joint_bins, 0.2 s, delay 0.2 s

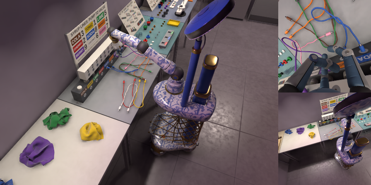R joints -4 54 -31 42 14 99 -43, 608 -112 1012, -23 -12 -97, 88 40 -26, 26, tips 0 29 102, 15 9 146, -15 9 147. Torso joints 497. Base. Camera -143 1226 2169, 27 -62 -74, -92 -39 -1

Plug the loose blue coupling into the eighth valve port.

117 117 136 154 107 99 79 47 128 128 128 128 128 128 128 128 128 128 128 128 128
